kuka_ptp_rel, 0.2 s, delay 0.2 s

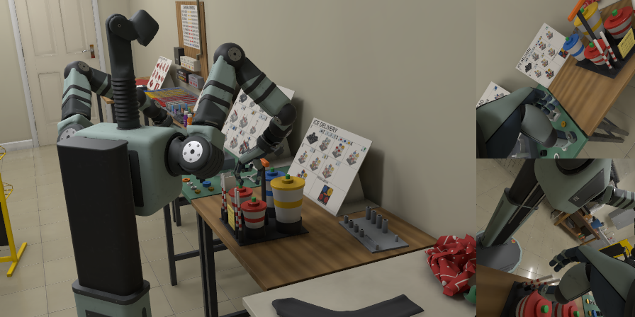R joints 147 -2 -46 128 -69 -49 -112, 304 -241 234, 1 4 -100, -34 94 3, 36, tips 13 14 104, 20 63 105, 5 63 105, -8 34 55. L joints 139 31 28 105 12 -16 -62, 533 142 228, 3 1 -100, -64 77 -1, 54, tips 13 -6 104, 18 -72 106, 3 -73 105, -10 -73 102. Torso joints 751. Base. Camera -1095 -905 813, 85 42 -31, 43 -90 -5

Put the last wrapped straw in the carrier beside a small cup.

R: PTP_REL {A1 0.32, A2 1.75, A3 -2.39, A4 -1.28, A5 0.05, A6 -2.28, A7 -1.50}
R: GRIP(40.6)
L: PTP_REL {A1 -0.05, A2 -0.03, A3 0.01, A4 -0.06, A5 -0.01, A6 -0.02, A7 0.00}
